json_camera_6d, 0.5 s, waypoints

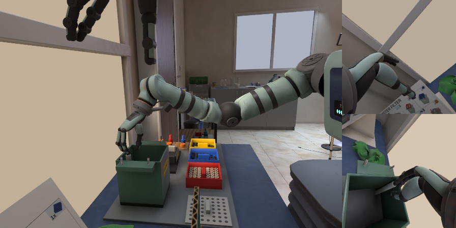R -119 106 633, 4 98 21, -81 15 -56, 18, tips 12 24 104, 20 55 105, 5 54 105. L -73 -87 261, -30 92 26, 94 33 -7, 81, tips 13 10 103, 18 -89 104, 3 -90 105. Base. Camera 413, -4 -98 -22
{"right": {"position": [-0.119, 0.106, 0.633], "rotation": [0.581, 0.152, -0.799, -0.813, 0.152, -0.562], "gripper": 0.018, "thumb": [0.012, 0.024, 0.104], "index": [0.020, 0.055, 0.105], "middle": [0.005, 0.054, 0.105]}, "left": {"position": [-0.073, -0.087, 0.261], "rotation": [0.150, -0.220, 0.964, 0.943, 0.326, -0.072], "gripper": 0.081, "thumb": [0.013, 0.010, 0.103], "index": [0.018, -0.089, 0.104], "middle": [0.003, -0.090, 0.105]}, "base": [0.000, 0.000, 0.000]}

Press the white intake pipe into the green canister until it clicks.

{"right": {"position": [-0.123, 0.122, 0.638], "rotation": [0.582, 0.151, -0.799, -0.813, 0.153, -0.562], "gripper": 0.018, "thumb": [0.012, 0.024, 0.104], "index": [0.020, 0.054, 0.105], "middle": [0.005, 0.053, 0.105]}, "left": {"position": [-0.072, -0.087, 0.261], "rotation": [0.150, -0.220, 0.964, 0.942, 0.327, -0.072], "gripper": 0.081, "thumb": [0.013, 0.010, 0.103], "index": [0.018, -0.089, 0.104], "middle": [0.003, -0.090, 0.105]}, "base": [0.000, 0.000, 0.000]}
